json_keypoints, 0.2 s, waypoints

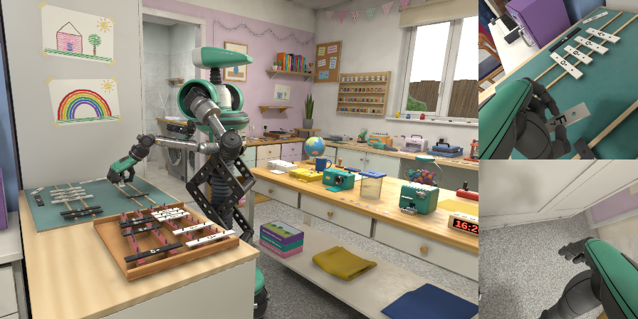R 316 -242 64, -24 -14 -96, 97 1 -24, 96, tips 15 -12 123, 21 106 124, 4 106 125, -13 107 122, -28 104 102. L 230 509 79, 15 -16 -98, -76 -65 -1, 8, tips 18 -30 107, 18 -61 109, 7 -45 63, -10 -42 56, -22 -42 51. Base. Camera -570 1511 442, 28 -94 -20, -96 -29 3
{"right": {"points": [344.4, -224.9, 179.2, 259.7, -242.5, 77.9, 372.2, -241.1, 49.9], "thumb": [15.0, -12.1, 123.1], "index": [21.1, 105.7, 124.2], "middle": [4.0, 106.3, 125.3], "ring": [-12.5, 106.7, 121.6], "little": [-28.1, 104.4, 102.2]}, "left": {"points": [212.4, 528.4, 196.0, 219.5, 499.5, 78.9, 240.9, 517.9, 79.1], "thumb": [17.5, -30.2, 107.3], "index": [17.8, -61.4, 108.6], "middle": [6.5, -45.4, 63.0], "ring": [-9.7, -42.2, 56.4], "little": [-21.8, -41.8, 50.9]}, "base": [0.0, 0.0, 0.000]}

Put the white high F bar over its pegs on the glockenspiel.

{"right": {"points": [343.9, -224.4, 179.1, 260.0, -242.8, 77.2, 372.7, -240.9, 50.0], "thumb": [14.9, -12.0, 123.1]}, "left": {"points": [187.8, 533.9, 195.5, 202.1, 509.6, 78.5, 215.0, 524.8, 78.6], "thumb": [17.9, -39.2, 102.6], "index": [19.4, -51.1, 103.2], "middle": [6.6, -45.0, 63.4], "ring": [-9.8, -42.4, 56.3], "little": [-21.4, -41.8, 50.8]}, "base": [0.3, -0.3, 0.000]}
